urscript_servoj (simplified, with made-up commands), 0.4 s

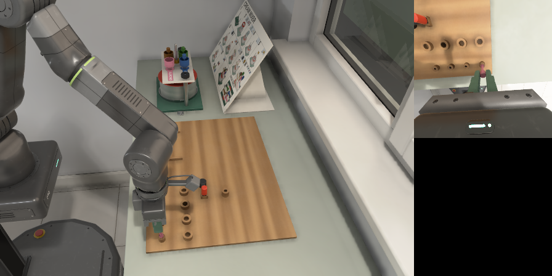R joints 25 42 87 0 51 -25, 490 -270 78, 0 0 -100, 0 -100 0, 13. Torso joints 457. Base. Camera 541 -761 773, 10 74 -66, 99 -12 0
servoj([0.4323, 0.7414, 1.5118, 0.0014, 0.8866, -0.4313])
rq_move(225)
set_torso([0.457])
set_base([0.000, 0.000, 0.0000])

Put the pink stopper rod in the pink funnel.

servoj([0.3719, 0.6391, 1.5227, -0.0024, 0.9765, -0.3683])
rq_move(234)
set_base([0.000, 0.000, -0.0003])
